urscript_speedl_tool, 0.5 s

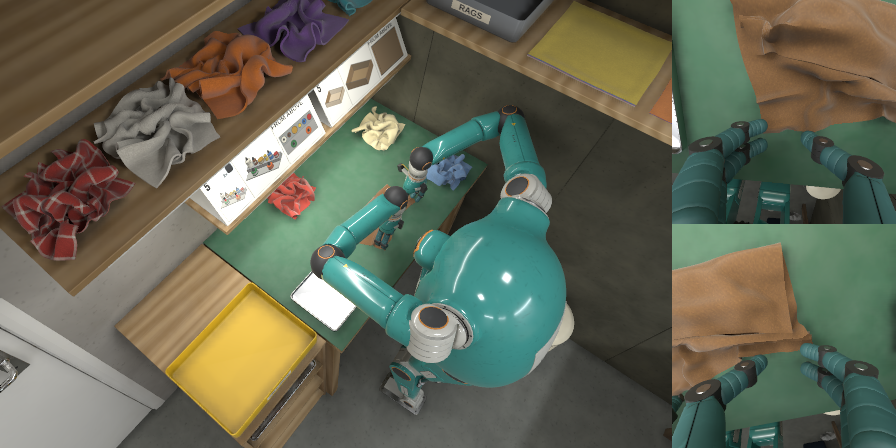R 280 1381 915, 0 100 0, 76 0 65, 35, tips 0 -27 145, 12 26 147, -12 26 147. L 191 1379 766, 0 100 0, 56 0 83, 36, tips 0 27 145, 12 -26 147, -12 -26 146. Base. Camera 1422, 1 86 51, 100 -1 0

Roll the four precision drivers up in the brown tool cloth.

speedl(in_tool([-0.005, -0.002, 0.022, 0.00, 0.00, 0.04]), a=5) # right
rq_move(183) # right
set_thumb([0.000, 0.000, 0.000]) # right
set_index([0.000, 0.000, 0.000]) # right
set_middle([0.000, 0.000, 0.000]) # right
speedl(in_tool([-0.005, 0.006, 0.022, 0.00, 0.00, -0.06]), a=5) # left
rq_move(183) # left
set_thumb([0.000, 0.000, 0.000]) # left
set_index([0.000, 0.000, 0.000]) # left
set_middle([0.000, 0.000, 0.000]) # left
set_base([0.000, 0.000, 0.000])
